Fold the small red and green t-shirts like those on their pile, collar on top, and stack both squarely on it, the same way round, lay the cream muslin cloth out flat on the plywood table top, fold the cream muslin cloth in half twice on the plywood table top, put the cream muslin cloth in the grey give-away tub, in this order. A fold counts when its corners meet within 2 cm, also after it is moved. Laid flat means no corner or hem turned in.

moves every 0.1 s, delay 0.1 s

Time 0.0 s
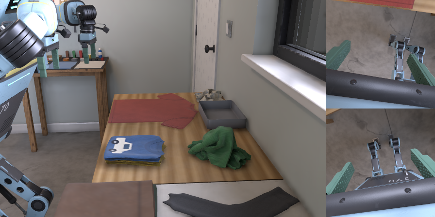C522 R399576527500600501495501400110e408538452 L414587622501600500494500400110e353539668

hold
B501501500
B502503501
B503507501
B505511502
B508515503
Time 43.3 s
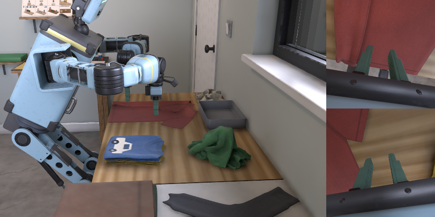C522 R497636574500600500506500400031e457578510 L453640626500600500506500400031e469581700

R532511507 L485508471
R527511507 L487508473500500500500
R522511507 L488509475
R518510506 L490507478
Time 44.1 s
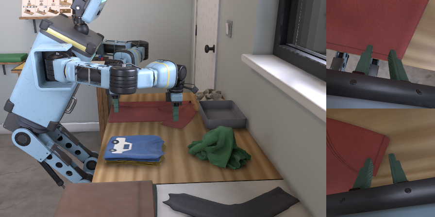C522 R516645579500600500506500400031e466582522 L443647605500600500506500400031e468586677

R507508504 L494506488
R505508504 L495505489
R504508503 L496504490
L498502494
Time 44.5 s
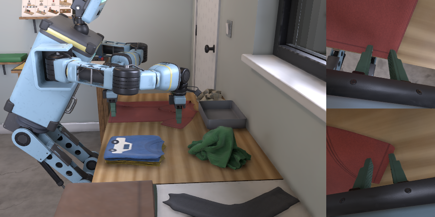C522 R519649581500600500506500400031e468584525 L440649600500600500506500400031e467587672

hold
hold
R500501500 L499501500
R500504499 L499504499
R501508498 L499507497
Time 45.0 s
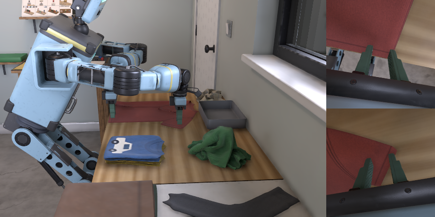C522 R519650581500600500506500400031e468584525 L440650599500600500506500400031e466588671

R502510498 L499509497
R501510499 L499509497
R500507499 L500506498
R500504499 L500504499
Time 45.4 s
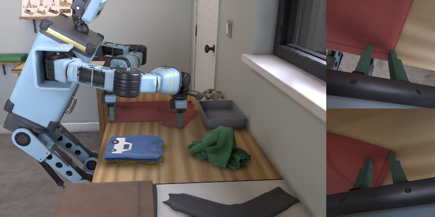C522 R520654580500600500506500400031e468586525 L440654598500600500506500400031e466590670

R500504499 L500503500
L501503500
L501503500
R500503500500500500494 L501503501500500500495
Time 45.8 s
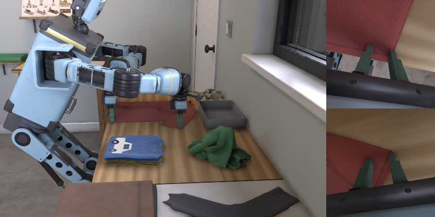C522 R520654580501600500506500400031e468586525 L440655598500600500506500400031e466590670

R500503501 L500503502
R500504502500500501490 L500503503500500500490
R500504503 L500503503
R500503503500500500496 L501503503500500500496
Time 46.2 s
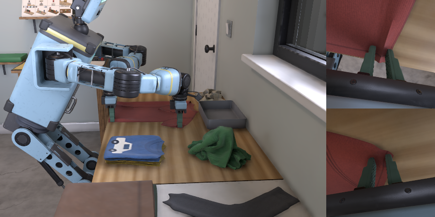C522 R520654581500600500506500400020e468586526 L439655598500600499506499400020e466590670

R499503503 L501503504
R499503503500500500494 L500503504501500500494
R500503504 L500503505
R500504503500500500497 L500503504500500500497
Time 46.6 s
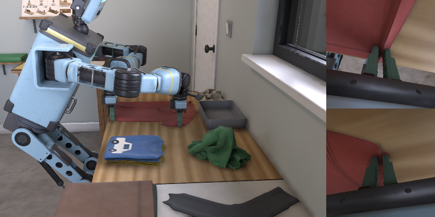C522 R520654582500600500506500400010e468586527 L439655599500600500506500400010e466590671

R499503503 L500502504
R499503503 L500503504
hold
R500504502
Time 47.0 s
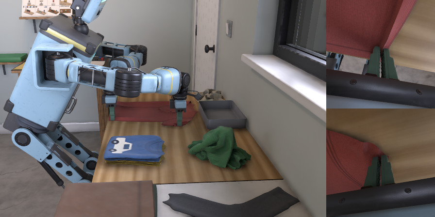C522 R520654583501600500506500400005e469586527 L439655601500600499506499400005e467590673

L501503502
R500503501
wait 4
R500504500
hold
hold
R500503500
hold
hold
hold
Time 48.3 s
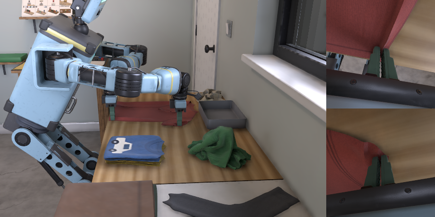C522 R520654584501600500506500400005e469586527 L439655601500600499506499400005e467590673

R500504500
hold
hold
R500503500
hold
hold
R500504500
hold
hold
R500503500
hold
hold
R500504500
hold
hold
R500503500
hold
hold
R500504500
hold
hold
hold
R500503500
hold
hold
hold
R500504500
hold
hold
hold
hold
R500503500
hold
hold
hold
R500504500
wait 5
Re498509498
R500503501e498515499
Re498516500 L501502501
R500498501 L501501502499500500500
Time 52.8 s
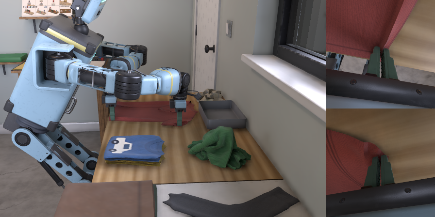C522 R520654584501600500506500400005e468591527 L439655601500600499506499400005e467590673

R499492502499500499500 L500499502498500499500
R500486504498500498500 L500496503496500499500
R500483506497500498500 L499494503495500500500
R499482507497500498500 L500494503495500500500
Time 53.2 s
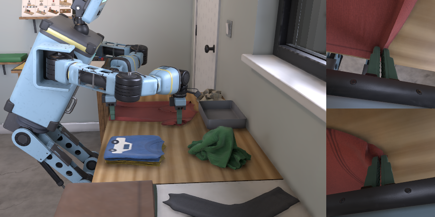C522 R520650585502600498506497400005e469589528 L439654602500600495506495400005e467590676

R499482508497500498500 L500494503495500499500
R499482509496500498500e505486509 L500493504495500499500
R499482511496500498500e505484510 L499493504495500500500
R499481513496501498500 L500494505494500500500
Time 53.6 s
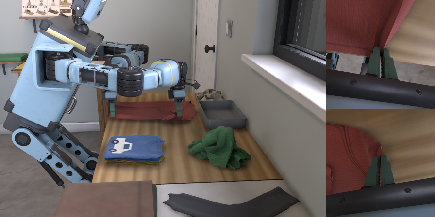C522 R519642589505600492506492400005e471583532 L439651603501599488506487401005e468589682

R499481515496501498500 L500494506493500500500
R499482519496500498500 L500493508493500499500
R499483522496500497500 L500494508493500499500
R499485523495500497500 L499495508493500500500
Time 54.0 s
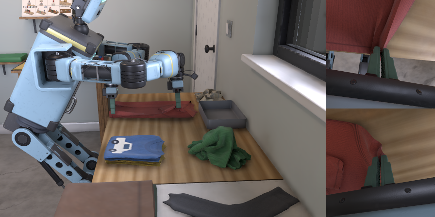C522 R519634596508599487505486401005e474578539 L439648606502597478506478403005e469590690

R499488524495500497500 L499497509493500500500
R498490526496501497500 L500498510493500500500
R498492528496501497500 L500498510492500499500
R498494529495500496500 L500498510492500499500
